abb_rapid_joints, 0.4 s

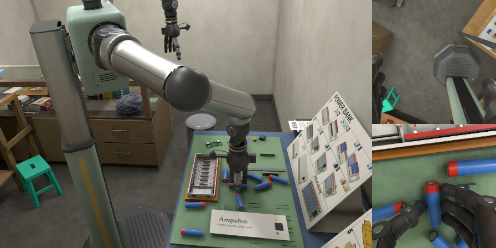R joints 83 75 -115 109 -60 -13 62, 390 -430 26, 1 -1 -100, 51 86 0, 19, tips 0 -20 145, 23 16 147, 0 17 146, -23 16 146. L joints -27 133 30 129 -61 25 -113, 414 298 302, 0 0 -100, 0 -100 0, 126, tips 0 76 145, 23 -74 147, 0 -74 147, -23 -74 147. Torso joints 791. Base. Camera 0 -1123 735, 26 83 -50, 94 -34 -7
T_ROB_R: MoveAbsJ [83.4,75.3,-115.5,109.1,-59.6,-12.6,61.6], vmax, fine, tool0;
T_ROB_R: g_MoveTo 19.0;
T_ROB_R: Set_thumb [0.0,-20.0,145.4];
T_ROB_R: Set_index [23.0,16.4,146.5];
T_ROB_R: Set_middle [0.0,16.7,146.2];
T_ROB_R: Set_ring [-23.0,16.3,146.5];
T_ROB_L: MoveAbsJ [-27.0,132.8,30.3,129.5,-61.3,25.3,-112.7], vmax, fine, tool0;
T_ROB_L: g_MoveTo 126.1;
T_ROB_L: Set_thumb [0.0,75.7,144.9];
T_ROB_L: Set_index [23.0,-74.1,146.5];
T_ROB_L: Set_middle [0.0,-74.1,146.5];
T_ROB_L: Set_ring [-23.0,-74.1,146.5];
Set_torso [791.4];
Set_base [0.0,0.0,0.0];

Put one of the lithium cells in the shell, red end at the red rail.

T_ROB_R: MoveAbsJ [84.4,76.0,-114.8,110.2,-61.3,-12.2,61.8], vmax, fine, tool0;
T_ROB_R: g_MoveTo 1.0;
T_ROB_R: Set_thumb [0.0,-12.9,142.8];
T_ROB_R: Set_index [23.0,12.9,146.6];
T_ROB_R: Set_middle [0.0,13.7,145.8];
T_ROB_R: Set_ring [-23.0,12.6,145.8];
Set_base [0.0,0.1,0.0];
